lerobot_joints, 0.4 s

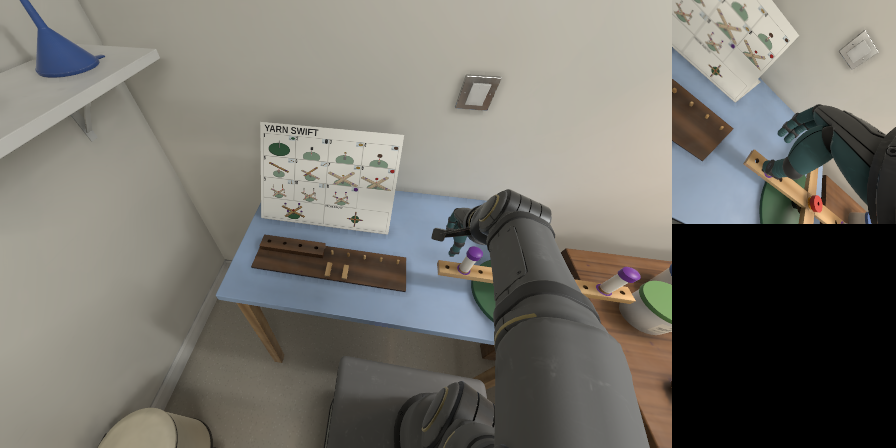R joints 30 -27 20 134 21 36 -18, 388 -11 229, -1 0 -100, 100 -6 -1, 39, tips 13 14 105, 18 65 105, 3 66 106. Torso joints 514. Base. Camera 15 171 683, 64 11 -76, 17 -99 0
{"j1.pos": 29.8, "j2.pos": -27.5, "j3.pos": 20.0, "j4.pos": 134.5, "j5.pos": 20.8, "j6.pos": 36.3, "j7.pos": -18.2, "grip.pos": 49, "thumb_x.pos": 12.9, "thumb_y.pos": 13.5, "thumb_z.pos": 104.7, "index_x.pos": 17.8, "index_y.pos": 65.4, "index_z.pos": 105.5, "middle_x.pos": 3.3, "middle_y.pos": 65.8, "middle_z.pos": 105.6, "t1.pos": 514.3, "forward.pos": 0.0, "left.pos": 0.0, "turn_left.pos": 0.0}

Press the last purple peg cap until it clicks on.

{"j1.pos": 27.4, "j2.pos": -34.0, "j3.pos": 39.5, "j4.pos": 131.8, "j5.pos": 15.1, "j6.pos": 40.3, "j7.pos": 10.5, "grip.pos": 49, "thumb_x.pos": 13.0, "thumb_y.pos": 13.3, "thumb_z.pos": 104.7, "index_x.pos": 17.8, "index_y.pos": 65.5, "index_z.pos": 105.5, "middle_x.pos": 3.3, "middle_y.pos": 65.9, "middle_z.pos": 105.5, "t1.pos": 514.0, "forward.pos": 0.2, "left.pos": 0.0, "turn_left.pos": 0.0}
